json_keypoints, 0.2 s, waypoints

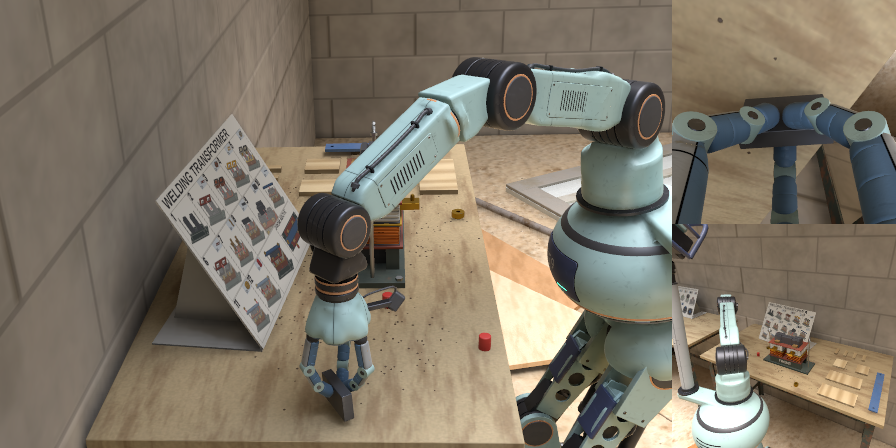R 540 408 51, 0 1 -100, 25 97 1, 12, tips 0 -13 144, 10 2 143, -17 11 147. Base. Camera 632 1452 802, -8 -90 -43, -99 11 -4
{"arm": {"points": [539.4, 406.2, 170.5, 535.9, 392.0, 50.3, 544.0, 423.4, 50.7], "thumb": [0.0, -12.7, 144.4], "index": [9.9, 2.2, 142.9], "middle": [-16.8, 10.6, 146.6]}, "base": [0.0, 0.0, 0.000]}

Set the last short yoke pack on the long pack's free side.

{"arm": {"points": [526.9, 334.3, 228.2, 525.0, 326.1, 108.1, 530.0, 345.5, 108.4], "thumb": [0.0, -2.6, 139.4], "index": [-4.5, 4.6, 137.0], "middle": [3.4, -5.2, 132.6]}, "base": [-0.2, -0.3, 0.000]}
